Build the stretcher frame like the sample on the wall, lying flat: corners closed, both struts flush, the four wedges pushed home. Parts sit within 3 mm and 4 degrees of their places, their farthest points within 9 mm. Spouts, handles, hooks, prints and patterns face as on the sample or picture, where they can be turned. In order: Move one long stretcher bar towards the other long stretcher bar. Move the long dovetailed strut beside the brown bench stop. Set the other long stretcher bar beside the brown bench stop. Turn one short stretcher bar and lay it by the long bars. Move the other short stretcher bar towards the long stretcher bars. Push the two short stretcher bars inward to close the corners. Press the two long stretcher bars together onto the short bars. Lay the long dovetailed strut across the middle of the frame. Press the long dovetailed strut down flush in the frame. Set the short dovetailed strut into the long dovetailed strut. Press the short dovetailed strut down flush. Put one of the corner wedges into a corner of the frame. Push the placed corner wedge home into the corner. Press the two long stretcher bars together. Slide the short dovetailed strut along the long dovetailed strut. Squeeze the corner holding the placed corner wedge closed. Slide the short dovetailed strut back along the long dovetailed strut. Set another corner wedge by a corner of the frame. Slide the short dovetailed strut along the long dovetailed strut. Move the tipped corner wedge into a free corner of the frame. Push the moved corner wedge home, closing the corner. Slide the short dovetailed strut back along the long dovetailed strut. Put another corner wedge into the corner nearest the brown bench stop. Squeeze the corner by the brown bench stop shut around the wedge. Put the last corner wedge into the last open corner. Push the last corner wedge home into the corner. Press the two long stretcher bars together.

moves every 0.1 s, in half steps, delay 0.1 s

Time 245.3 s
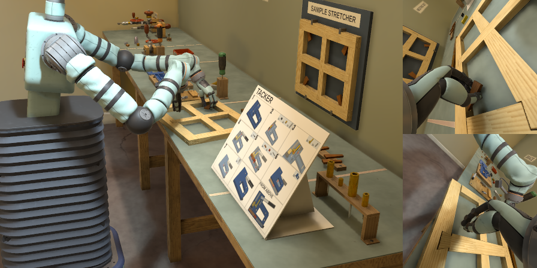C522 R475661707500600500497500600000t511540604i521541603m502541607e448641622 L506672749512598513427500569014t519473604i518444606m504449604e414628775

Rt499498500i500499500 Lt500496499i500503499m500501499
Rm500500499 Lt500501500i500499500m500499500
Rt499499501i499498500 Lt500501500i500499500
Lt500502500i500498500m500498500
Lt500502500i500498500m500497500
Rt499497500i499499499m500500501 Lt499505500i500495499m500493500
Lt497507500i500495500m500489501
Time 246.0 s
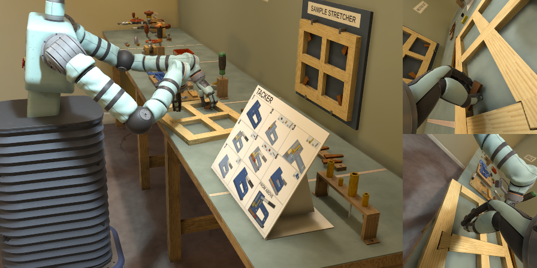C522 R475661707500600500497500600000t511541604i521541604m502542606e448641622 L506672749512598513427500569019t519476604i518441606m504448604e414628775

Lt496506500i500497500m500489501
Rt499498501i500499500 Lt496504500i500500499m500491501
Rt499499501i500499500m500500499 Lt497502500i500501500m499494501
Lt498501500i500501500
Rt499498501i499500500 L498498498t498501500
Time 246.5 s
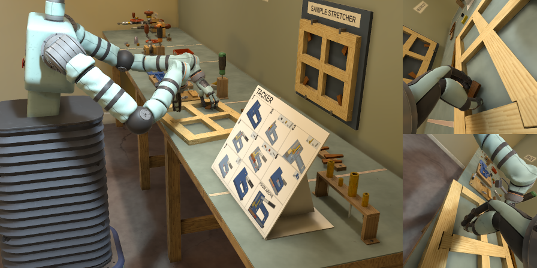C522 R475661707500600500497500600000t511540603i520541604m502542606e448641622 L506672749512598513427500569034t515483604i518437605m504435605e414628775

L495498495
L489496492i500502500m500499500
L487496492m500502500
Rm500500501 L489496492m500504500
Rt500497500 L493496495i500501499
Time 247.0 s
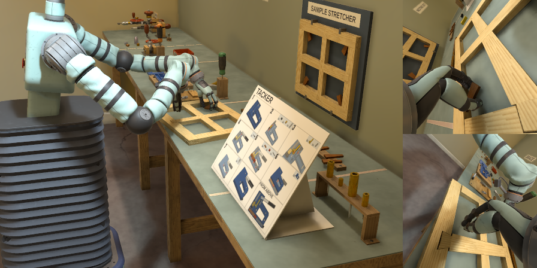C522 R475661707500600500497500600000t510540604i520541604m502542606e448641622 L505672748512598513427500569035t513483604i518438606m503434606e413629776

hold
Ri500499500 L496488497
L496480497
Rt500499500i500499499m500500499 L496476497i500501500
L494472497
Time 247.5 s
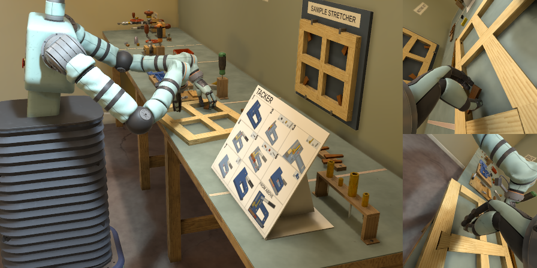C522 R475661707500600500497500600000t510539603i520541604m502542607e448641622 L504671747512598513427500569033t513483604i518438605m503437606e413629777

L497464495i500500501
Ri500499500 L497456495
L496458497i500499500
L496466497
L496480497
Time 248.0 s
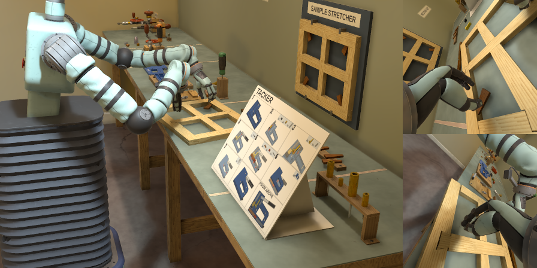C522 R475661707500600500497500600000t511540603i520541604m501542606e448641622 L504661746512598513427500569033t513484604i518438606m503437606e413626779

hold
Rm501499500 L498496500
hold
L498494500
L498478500
L498458500
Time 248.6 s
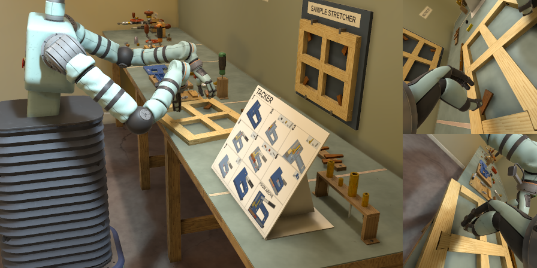C522 R475661707500600500497500600000t511539603i520540604m502542606e448641622 L504659746512598513427500569033t513484604i518438605m503437606e414625779

L498434500
L496412497
L496398499
L498394500
L498394500
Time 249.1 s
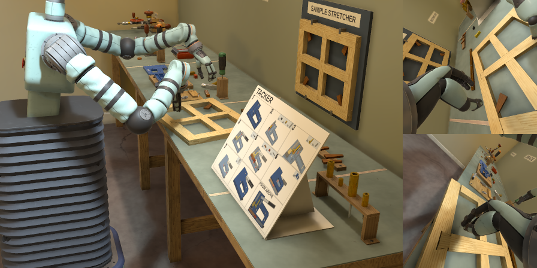C522 R475661707500600500497500600000t511539603i520540604m502542606e448641622 L504637746513598513427500569033t513484604i518438605m503437606e417617782

L498394500
L498394498
L498394500
L496398499
L496404497
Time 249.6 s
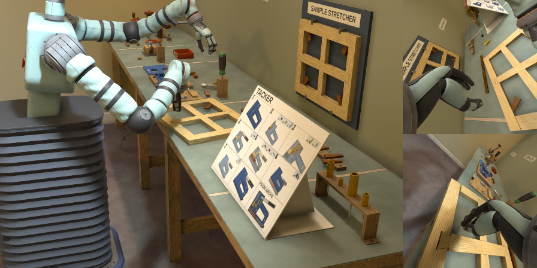C522 R475661707500600500497500600000t511539603i520540604m502542606e448641622 L504611746512598513428500569033t513484604i518438605m503437606e422599783

L498426500
L498448500
L498472500
hold
hold
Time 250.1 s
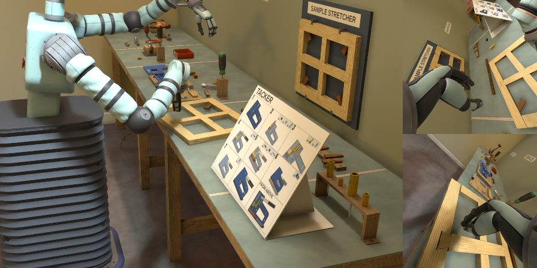C522 R475661707500600500497500600000t511539603i520540604m502542606e448641622 L504594746512598513428500569033t513484604i518438605m503437606e425588781

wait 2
L496496499 B501502500
B505510500
B511522500
B517534499
B521543499
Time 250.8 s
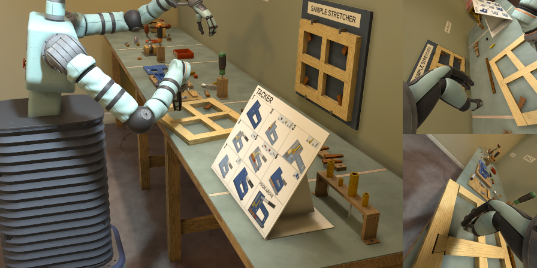C522 R475660711500600501497499600000t511539603i520540604m502542606e449641628 L504594749512598513428500569033t513484604i518438605m503437606e426588786

B524550499
B527554499
B527554499
Rm499500500 B526552500
B524548500
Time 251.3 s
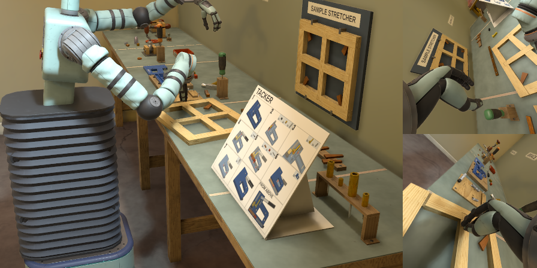C522 R481661742500600500497500600000t511539603i520540604m502542606e454641657 L510594781512598512428500569033t513484604i518438605m503437606e431588816

B520541499
B515531499
B510520500
Rm501500500 B504508500
hold
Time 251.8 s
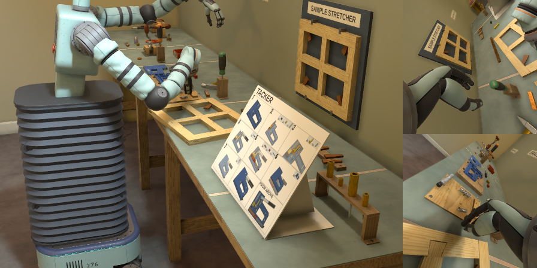C522 R484661765500600499497501600000t511539603i520540604m501542606e457641679 L513595804512599512428501569033t513484604i518438605m503437606e435588838

hold
hold
hold
hold
hold
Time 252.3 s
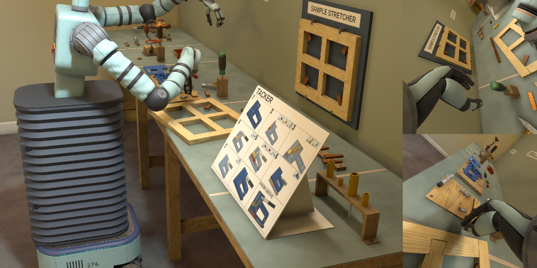C522 R484661764500600500498500600000t511539603i520540604m502542607e457641679 L513594802512598513428500569033t513484604i518438605m503437606e435588838

hold
hold
R514496500501494496500 L486508486498502502500t500499500i500501500m500501500
R536498501501488492500 L474522474497504504500t500498500i500502500m500503500
R556498502502480488500 L459534460495504505500t500493499i500504500m500503499
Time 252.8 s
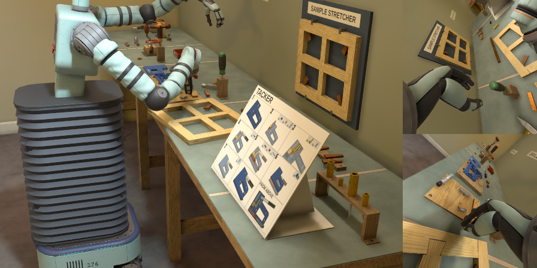C522 R486661764501600500496500600000t511539603i520540604m502542607e458640680 L512595801512599512428500570033t513483604i518438605m503438606e435589839

R574496503502474484500 L447544446493506507500t500498500i500501500m500503500
R583496502503472482500 L443550437493508507500t500496500i500502500m500502500
R585496502505472481500 L441552435493510507500t501489498i500507499m500505499
R583496502505472481500 L439552434491510509500t500499500i500501500m500501500
R577496501505474482500 L437554434490508511500t500492498i500505499m500504499
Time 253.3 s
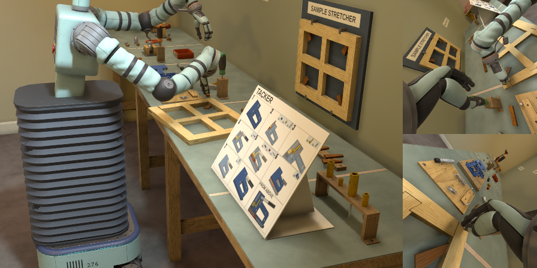C522 R507661765514599505472499596000t511539603i520540604m502542607e464633687 L499608787507600507433500574022t513477604i518442605m503442605e431599842

R559496501504480486500 L439554434493508509500t499503501i500500501m500501501
R536496501503486490500 L439552434493508509500t500497500i500503500m500501500e494548485
R518496499 L439552434493508509500t500503501i500500501m500501500e495550481
R504494499501498496500 L439554434493510509500t500498500i500502500m500502500e495548479
L439552434493510509500t501489497i500508498m500505499e493546477
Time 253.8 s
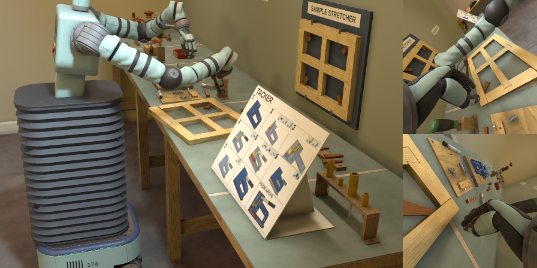C522 R521661765523597511457500590000t511539603i520540604m502542607e468625695 L482624769499600499438500579016t513473604i518446605m503445605e429611840

R496498499500500500500 L441552435492508511500t500498500i500504500m500504500e494546473
R496498499 L441554435495508509500t500497499i500503499m500501499e492548471
L441554435495508509500t499504502i500499501m500501501e491548468
L441552437493508509500t500500501i500501500m500501500e489548466
L441552437493508509500t501492497i500506498m500504499e485550463
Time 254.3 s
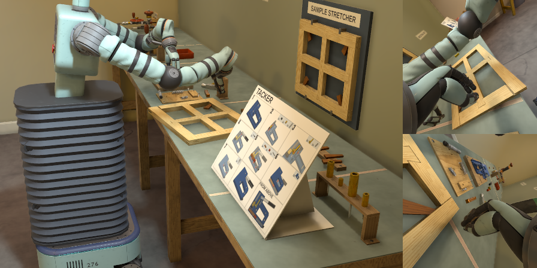C522 R521661765523597511456500590000t511539603i520540604m502542607e468625695 L466639751490599494445500584007t513469603i518451605m503449605e427624833

L441552437495508509500t500498500i500502500m500503500e485548461
L441552437495510509500t500496499i500502500m500501500e482546459
L442550439495508509500t499504502i500498502m500500501e480546459
L448546444495506507500t500500502i500503501m500504501
L460536458497506506500t500499501i500504500
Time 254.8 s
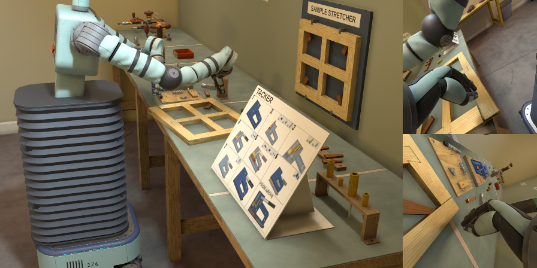C522 R521661765523597511456500590000t511539603i520540604m502542607e468626695 L451653735482598490451500587001t513466603i518453605m503451605e422637822

L472522472497504504500t500496501i500506500m500505500
L484510486498502502500t500495499i500504499m500502499
Lt501486494i499510496m501505497
Lt503476488i498517492m501509495
Lt502483493i498512495m500506498
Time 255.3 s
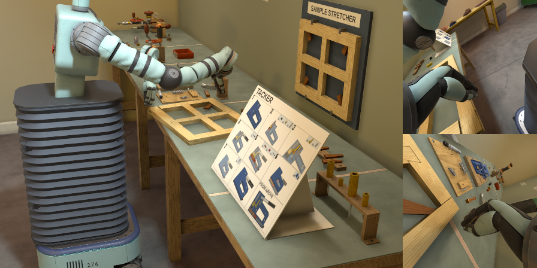C522 R521661765523597511456500590000t511539603i520540604m502542607e468626695 L443661726477597489455500589000t512464604i518457605m503457605e419642817

Rm500499499 Lt502494498i499506498m500502500
Lt502499500i501503500m500500501
R498506502 L498508502t502498499i503503499
R500524502 L500526502t501498499
R500536502 L500536502500500502500t501498499i501501500
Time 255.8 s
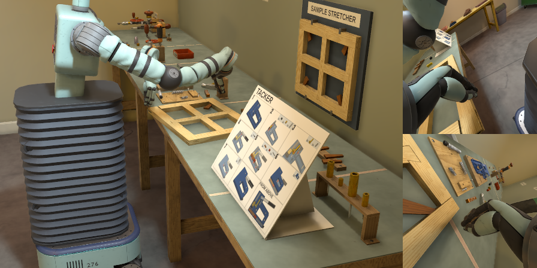C522 R521661766523597512456500590000t511539603i520540604m502542606e468626695 L443661726477597488455500589000t512464604i518458605m503458605e419642817

R498538502 L500538502
R494532499 L502534502
R490522497 L505524505i500501499m500501499
R485512494 L509514507
R481504491 L513504508t500497499
